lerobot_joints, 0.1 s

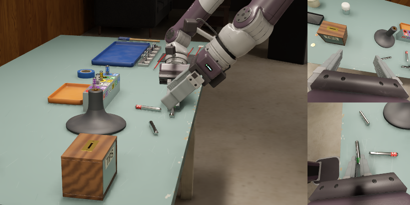R joints 1 59 18 67 -124 -54 -133, 551 -44 838, 0 67 -74, 100 1 1, 13. L joints 23 -5 64 81 -81 -18 -118, 536 313 979, 71 -4 -70, -5 -100 0, 94. Torso joints 690. Camera 482 1337 1296, 9 -95 -31, -100 -10 2
{"right_j1.pos": 0.6, "right_j2.pos": 58.6, "right_j3.pos": 17.5, "right_j4.pos": 66.7, "right_j5.pos": -124.2, "right_j6.pos": -53.9, "right_j7.pos": -132.6, "right_grip.pos": 14, "left_j1.pos": 22.7, "left_j2.pos": -4.6, "left_j3.pos": 64.0, "left_j4.pos": 80.7, "left_j5.pos": -81.4, "left_j6.pos": -18.2, "left_j7.pos": -117.5, "left_grip.pos": 100, "t1.pos": 690.3}

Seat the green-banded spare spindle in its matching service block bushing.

{"right_j1.pos": 0.6, "right_j2.pos": 58.6, "right_j3.pos": 17.5, "right_j4.pos": 66.7, "right_j5.pos": -124.2, "right_j6.pos": -53.9, "right_j7.pos": -132.5, "right_grip.pos": 0, "left_j1.pos": 22.7, "left_j2.pos": -4.6, "left_j3.pos": 64.1, "left_j4.pos": 80.6, "left_j5.pos": -81.4, "left_j6.pos": -18.2, "left_j7.pos": -117.6, "left_grip.pos": 100, "t1.pos": 690.3}
